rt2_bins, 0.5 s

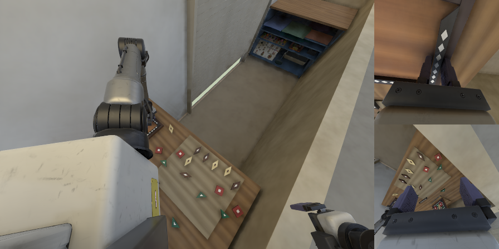R 480 -80 1244, 0 0 -100, 0 -100 0, 94. L -19 591 852, 0 0 -100, 79 61 0, 24. Base. Camera 170 63 1668, 8 46 -88, 99 -16 0

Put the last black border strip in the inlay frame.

0 128 128 128 128 128 128 0 128 122 144 128 128 115 173 128 128 128
